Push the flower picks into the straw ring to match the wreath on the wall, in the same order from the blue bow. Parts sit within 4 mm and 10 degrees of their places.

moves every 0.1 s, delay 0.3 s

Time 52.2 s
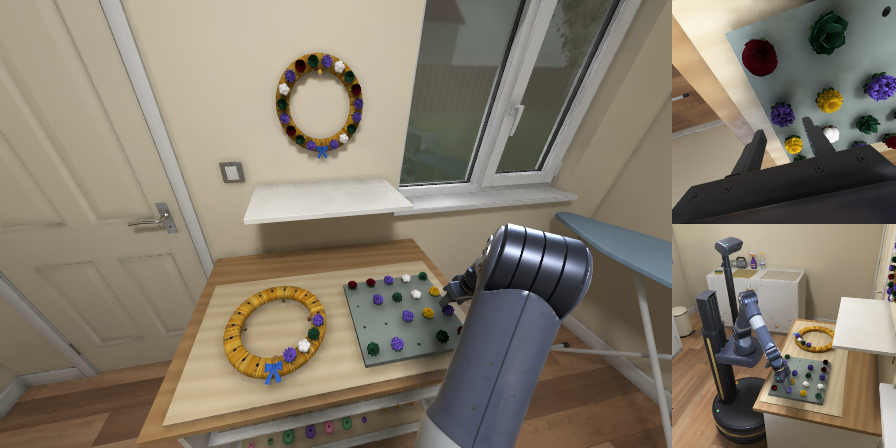C530 R597655381494594534402500483054e561550305 E490530

R500514499
R500510500
R500504500
hold
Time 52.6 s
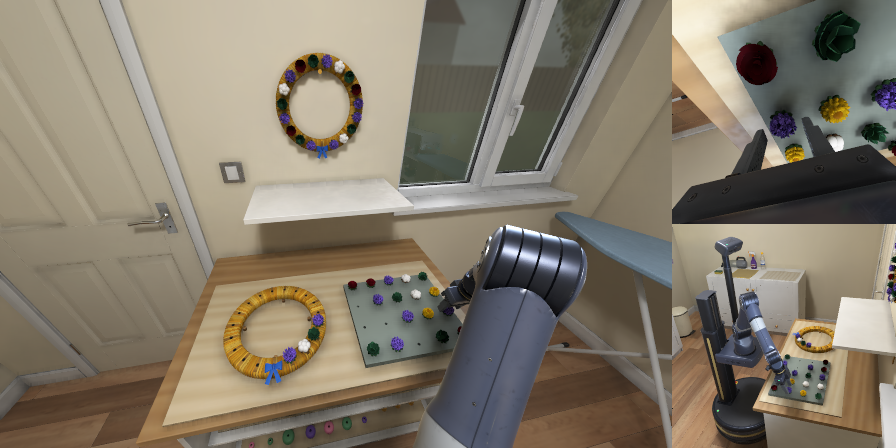C530 R597661380494594533402500483048e562551307 E490530

R500500499
R500500499500500500491
hold
R500499500500500500491
hold
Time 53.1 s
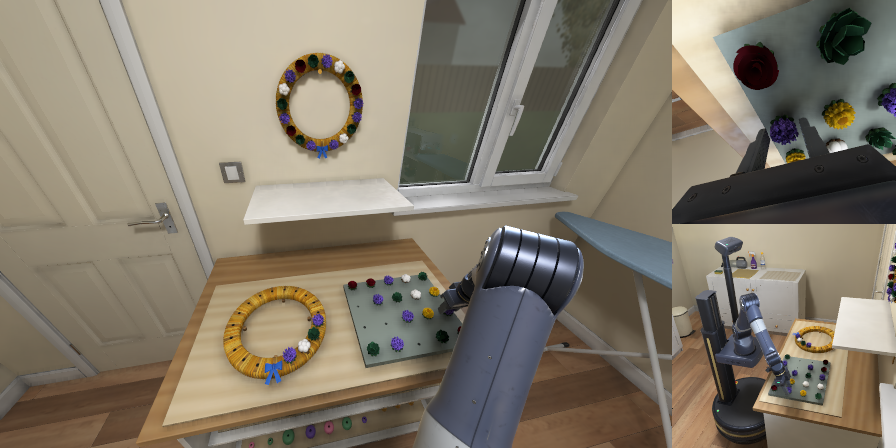C530 R597663380494594533402500483045e563553308 E490530

hold
R500499499500500500491
hold
hold
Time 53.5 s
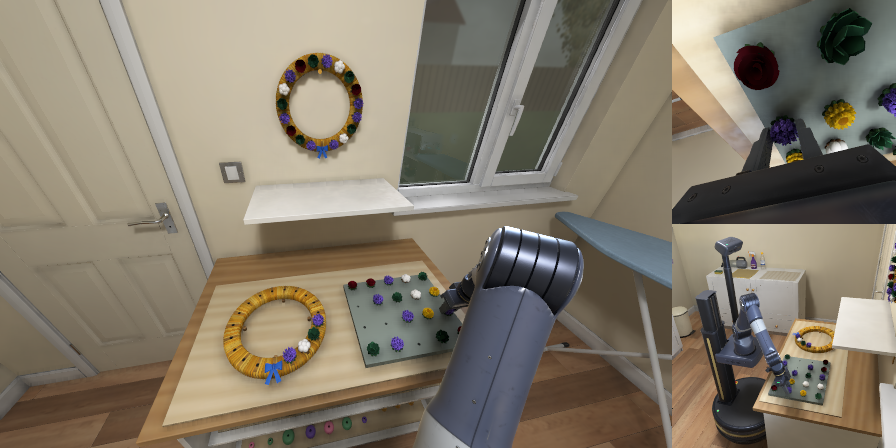C530 R597663380494594533402500483035e563553308 E490530

hold
hold
R499500500
hold
R499500499
R499499499
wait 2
R500493499
R499484499
